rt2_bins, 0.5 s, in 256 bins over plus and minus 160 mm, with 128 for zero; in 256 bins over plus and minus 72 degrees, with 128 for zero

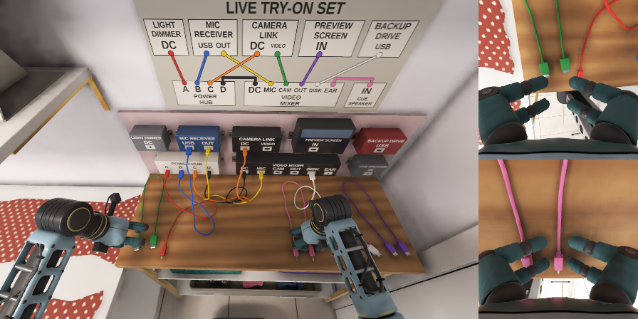R 362 -222 -2, -2 -1 -100, 0 -100 1, 25, tips 19 -21 109, 19 20 109, -19 20 109, -19 -20 109. L 348 302 82, 17 -16 -97, -3 -99 16, 24, tips 19 21 110, 19 -20 109, -19 -20 109, -19 20 109. Base. Head 0 49. Camera 130 1 670, 66 0 -75, 0 -100 0

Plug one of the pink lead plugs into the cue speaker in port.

0 128 128 126 128 128 128 200 128 128 129 128 127 129 128 128 128 128 128 128 128 128 128 128 128 128 199 128 128 128 128 128 128 128 128 128 128 128 128 128 128 128 128 128
